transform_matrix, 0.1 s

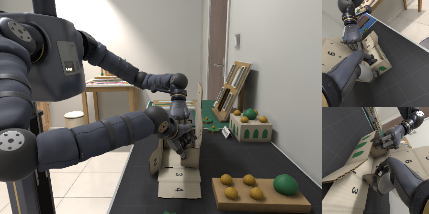R 533 -100 44, 48 14 -87, 3 98 17, 0, tips 20 36 107, 20 50 107, 7 45 62, -10 43 56, -22 42 51. L 480 49 52, 0 -3 -100, 0 100 -3, 7, tips 16 -40 122, 24 -63 125, 5 -62 124, -10 -43 56, -22 -42 51. Base. Camera 532 -797 378, -12 96 -24, 99 11 -2
right matrix: -0.878 0.033 0.477 0.533 0.112 0.984 0.138 -0.100 -0.465 0.175 -0.868 0.044; gripper: 0.000; thumb: 0.020 0.036 0.107; index: 0.020 0.050 0.107; middle: 0.007 0.045 0.062; ring: -0.010 0.043 0.056; little: -0.022 0.042 0.051
left matrix: -1.000 -0.005 0.000 0.480 -0.005 1.000 -0.027 0.049 0.000 -0.027 -1.000 0.052; gripper: 0.007; thumb: 0.016 -0.040 0.122; index: 0.024 -0.063 0.125; middle: 0.005 -0.062 0.124; ring: -0.010 -0.043 0.056; little: -0.022 -0.042 0.051
base: 0.000 0.000 0.000

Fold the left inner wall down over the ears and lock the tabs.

right matrix: -0.878 0.031 0.478 0.532 0.111 0.984 0.142 -0.099 -0.465 0.178 -0.867 0.043; gripper: 0.001; thumb: 0.020 0.056 0.094; index: 0.024 0.031 0.088; ring: -0.010 0.044 0.055; little: -0.021 0.042 0.051
left matrix: -1.000 -0.005 0.002 0.480 -0.005 1.000 0.030 0.048 -0.003 0.030 -1.000 0.051; gripper: 0.000; thumb: 0.019 -0.068 0.107; index: 0.021 -0.046 0.118; middle: 0.005 -0.047 0.116; ring: -0.010 -0.043 0.055
